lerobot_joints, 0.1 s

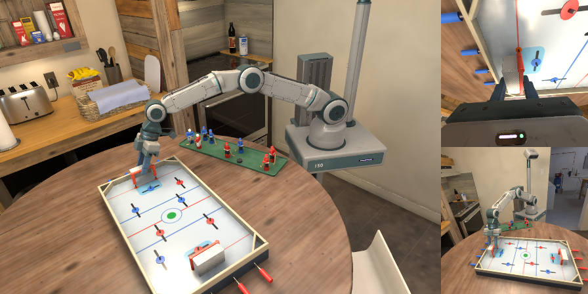R joints 84 58 12 47 -3 51 -18, 231 -762 1059, 20 -38 -90, 88 48 -1, 35. Torso joints 588. Base. Camera 1148 -494 1677, -85 3 -52, 8 99 -8
{"j1.pos": 83.9, "j2.pos": 57.7, "j3.pos": 11.6, "j4.pos": 47.1, "j5.pos": -2.7, "j6.pos": 51.2, "j7.pos": -17.6, "grip.pos": 32, "t1.pos": 587.6, "forward.pos": 0.0, "left.pos": 0.0, "turn_left.pos": 0.0}

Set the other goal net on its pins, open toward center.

{"j1.pos": 84.0, "j2.pos": 57.8, "j3.pos": 11.5, "j4.pos": 47.7, "j5.pos": -2.7, "j6.pos": 50.4, "j7.pos": -17.7, "grip.pos": 28, "t1.pos": 587.6, "forward.pos": 0.0, "left.pos": 0.0, "turn_left.pos": 0.0}
